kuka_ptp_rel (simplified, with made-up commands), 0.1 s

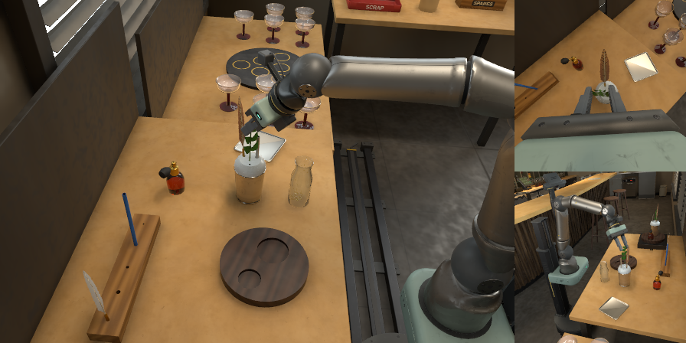R joints -1 2 -17 98 -19 47 33, 542 -189 1100, 46 -38 -80, -63 -77 0, 30. Torso joints 376. Base. Camera 504 571 1653, 2 -74 -67, -100 -7 4

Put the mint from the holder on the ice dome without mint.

PTP_REL {A1 0.00, A2 0.00, A3 0.00, A4 0.49, A5 -0.15, A6 -0.46, A7 0.22}
GRIP(29.1)
